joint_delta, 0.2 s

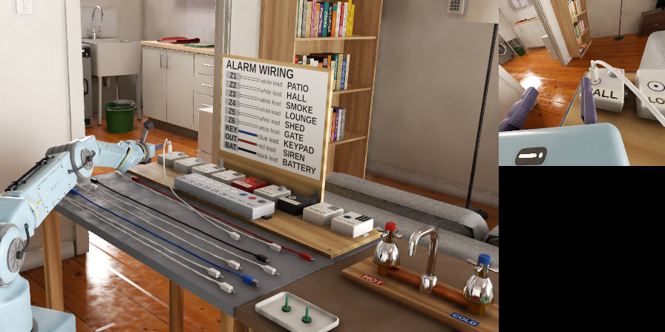R joints -12 76 -17 34 -133 23 -40, 965 62 859, 99 -17 -3, -17 -99 0, 72. Torso joints 357. Base. Camera -759 -726 1344, 93 25 -28, 27 -96 4

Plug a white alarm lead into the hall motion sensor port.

R477485491503622518377500 B500500500
